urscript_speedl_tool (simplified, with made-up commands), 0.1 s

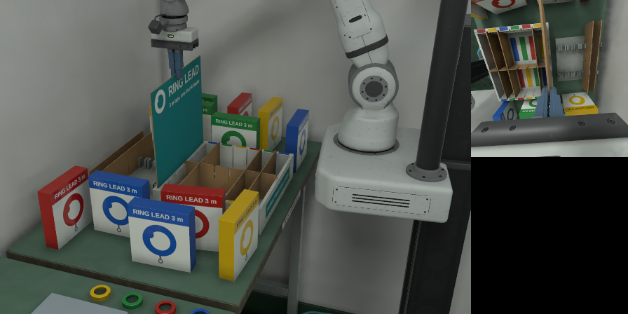R -149 440 1427, 1 100 4, -94 0 33, 2. Base. Camera 772, 0 43 90, 100 -1 0

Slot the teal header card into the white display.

speedl(in_tool([0.000, -0.009, 0.022, 0.00, 0.00, 0.00]), a=5)
rq_move(255)
set_base([0.000, 0.000, 0.00])
